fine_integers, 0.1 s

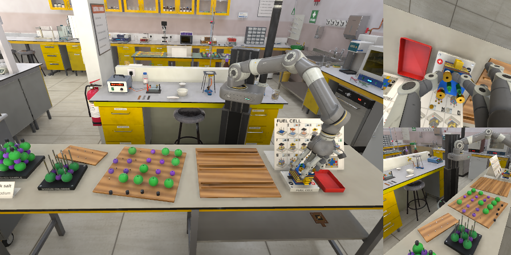R 568 497 124, 0 0 -100, 63 -78 0, 17, tips 0 -21 175, 30 95 176, 0 19 177, -30 95 176. Base. Camera 1523 224 775, -81 -31 -49, -37 93 3
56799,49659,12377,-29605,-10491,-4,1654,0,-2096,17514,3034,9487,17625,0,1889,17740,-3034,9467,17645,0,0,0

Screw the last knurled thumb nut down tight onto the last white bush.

56671,49657,12450,-30037,-9190,-1,96,0,1272,15738,3034,9512,17603,0,-3112,14541,-3034,9457,17653,-4,0,-3
